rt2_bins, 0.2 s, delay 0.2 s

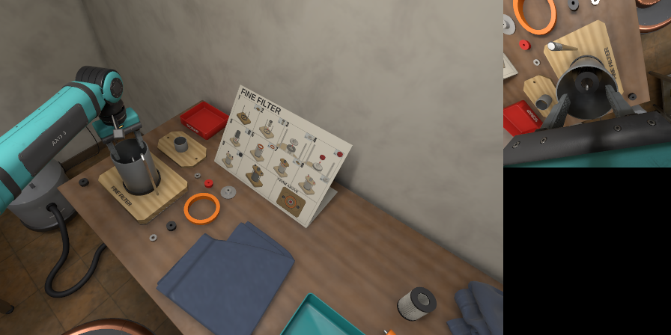R 614 191 1012, 0 0 -100, -94 33 0, 66. Base. Camera 281 -432 1654, 56 33 -76, 52 -85 1

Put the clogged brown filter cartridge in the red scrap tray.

0 128 128 114 128 128 128 101 128 128 128
